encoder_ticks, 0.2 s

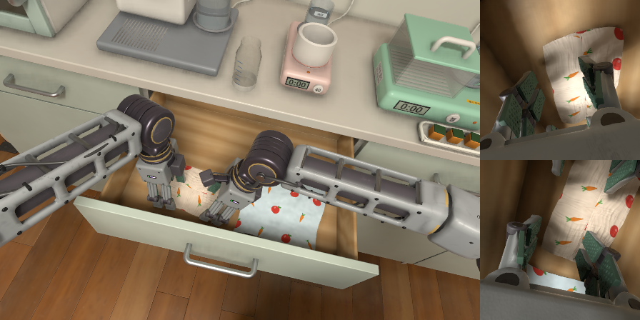R joints 83 -15 -96 64 -89 64 -11, 470 332 727, -3 34 -94, 100 -1 -3, 63. L joints 107 83 -119 107 95 -76 -68, 480 446 726, -3 -11 -99, 100 -1 -3, 63. Torso joints 164. Camera 188 304 1354, 55 -1 -83, 18 -98 13
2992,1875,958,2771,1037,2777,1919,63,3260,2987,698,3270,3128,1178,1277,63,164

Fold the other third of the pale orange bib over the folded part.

2992,1866,974,2724,1055,2791,1876,54,3245,2937,711,3188,3188,1176,1233,54,164
